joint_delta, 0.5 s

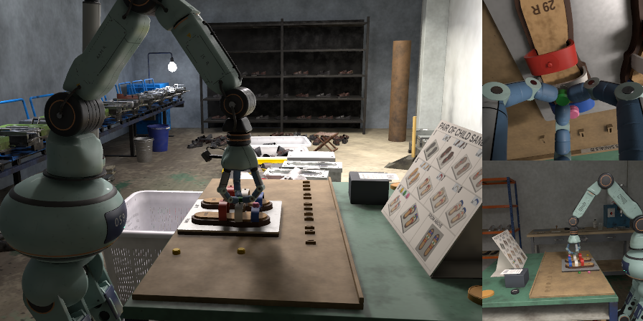R joints 9 27 113 2 34 -56, 441 -74 939, 0 0 -100, 70 71 0, 13, tips 0 -15 131, 13 7 131, -12 7 131. Torso joints 309. Base. Camera 593 -1249 1299, -12 97 -21, 99 12 -1

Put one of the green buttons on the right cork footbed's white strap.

R500505501500494499487t500503498i494497496m505498497 B500500500
